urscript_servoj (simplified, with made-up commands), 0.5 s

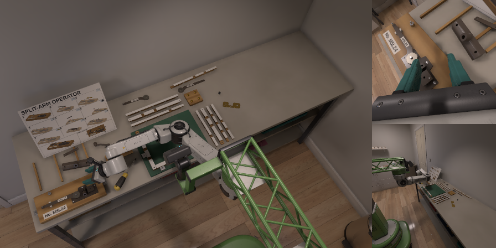R joints -8 79 -84 85 -128 52 40, 731 571 958, 33 68 -65, 88 -48 -5, 52. Torso joints 374. Base. Camera 31 434 2460, 44 -25 -86, -45 -89 4
servoj([-0.1402, 1.3832, -1.4598, 1.4788, -2.2336, 0.9114, 0.6952])
rq_move(113)
set_torso([0.374])
set_base([0.000, 0.000, 0.0000])

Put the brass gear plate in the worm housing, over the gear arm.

servoj([0.0488, 1.3921, -1.4444, 1.7957, -2.3944, 1.3409, 1.1756])
set_base([0.000, 0.000, -0.0002])
